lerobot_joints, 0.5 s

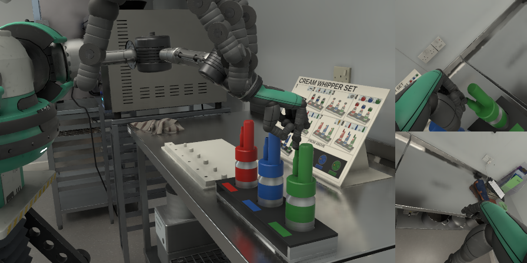R joints 122 96 -74 122 -91 100 -146, 338 -404 398, -1 0 -100, 98 -19 -1, 96, tips 15 -12 123, 21 106 124, 4 106 125, -13 107 122, -28 104 102. L joints 95 28 -93 98 42 -76 81, 579 24 210, 25 1 -97, -97 -5 -25, 0, tips 21 -44 80, 17 -47 124, 6 -44 74, -10 -40 66, -22 -39 60. Torso joints 348. Base. Camera 351 -692 426, 5 97 -25, 100 -6 -3
{"right_j1.pos": 121.6, "right_j2.pos": 95.8, "right_j3.pos": -74.4, "right_j4.pos": 121.5, "right_j5.pos": -90.8, "right_j6.pos": 100.3, "right_j7.pos": -146.1, "right_grip.pos": 100, "right_thumb_x.pos": 15.0, "right_thumb_y.pos": -12.0, "right_thumb_z.pos": 123.1, "right_index_x.pos": 21.1, "right_index_y.pos": 105.6, "right_index_z.pos": 124.2, "right_middle_x.pos": 4.0, "right_middle_y.pos": 106.3, "right_middle_z.pos": 125.3, "right_ring_x.pos": -12.5, "right_ring_y.pos": 106.7, "right_ring_z.pos": 121.6, "right_little_x.pos": -28.2, "right_little_y.pos": 104.4, "right_little_z.pos": 102.2, "left_j1.pos": 94.8, "left_j2.pos": 27.6, "left_j3.pos": -93.1, "left_j4.pos": 98.1, "left_j5.pos": 41.7, "left_j6.pos": -75.7, "left_j7.pos": 81.0, "left_grip.pos": 0, "left_thumb_x.pos": 21.3, "left_thumb_y.pos": -44.4, "left_thumb_z.pos": 80.4, "left_index_x.pos": 17.3, "left_index_y.pos": -47.0, "left_index_z.pos": 124.3, "left_middle_x.pos": 5.9, "left_middle_y.pos": -43.7, "left_middle_z.pos": 74.4, "left_ring_x.pos": -9.7, "left_ring_y.pos": -40.3, "left_ring_z.pos": 66.4, "left_little_x.pos": -22.0, "left_little_y.pos": -38.7, "left_little_z.pos": 60.1, "t1.pos": 348.3, "forward.pos": 0.0, "left.pos": 0.0, "turn_left.pos": 0.0}

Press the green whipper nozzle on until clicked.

{"right_j1.pos": 121.1, "right_j2.pos": 95.4, "right_j3.pos": -74.9, "right_j4.pos": 121.1, "right_j5.pos": -91.2, "right_j6.pos": 99.7, "right_j7.pos": -146.1, "right_grip.pos": 100, "right_thumb_x.pos": 14.9, "right_thumb_y.pos": -12.0, "right_thumb_z.pos": 123.1, "right_index_x.pos": 21.1, "right_index_y.pos": 105.6, "right_index_z.pos": 124.3, "right_middle_x.pos": 3.9, "right_middle_y.pos": 106.3, "right_middle_z.pos": 125.3, "right_ring_x.pos": -12.6, "right_ring_y.pos": 106.7, "right_ring_z.pos": 121.6, "right_little_x.pos": -28.2, "right_little_y.pos": 104.3, "right_little_z.pos": 102.2, "left_j1.pos": 93.0, "left_j2.pos": 27.0, "left_j3.pos": -95.8, "left_j4.pos": 96.7, "left_j5.pos": 39.8, "left_j6.pos": -73.3, "left_j7.pos": 82.8, "left_grip.pos": 0, "left_thumb_x.pos": 21.7, "left_thumb_y.pos": -43.9, "left_thumb_z.pos": 81.3, "left_index_x.pos": 17.4, "left_index_y.pos": -47.6, "left_index_z.pos": 124.0, "left_middle_x.pos": 5.9, "left_middle_y.pos": -43.7, "left_middle_z.pos": 74.3, "left_ring_x.pos": -9.8, "left_ring_y.pos": -40.3, "left_ring_z.pos": 66.8, "left_little_x.pos": -22.0, "left_little_y.pos": -38.7, "left_little_z.pos": 60.0, "t1.pos": 349.2, "forward.pos": 0.0, "left.pos": 0.0, "turn_left.pos": 0.0}
